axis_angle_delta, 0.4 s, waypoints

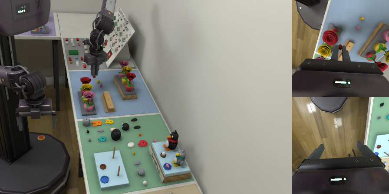R 389 -223 174, 0 0 -100, 71 71 0, 110. L 294 252 156, 0 -1 -100, 36 93 -1, 11. Base. Camera 1048 -773 975, -32 74 -59, 85 49 16

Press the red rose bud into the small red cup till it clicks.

right position: 0.0 0.0 0.0
left position: -0.2 -1.7 0.3; rotation: 0.00 0.01 1.00 17.9; gripper: 0.0
base: 0.0 0.0 0.0
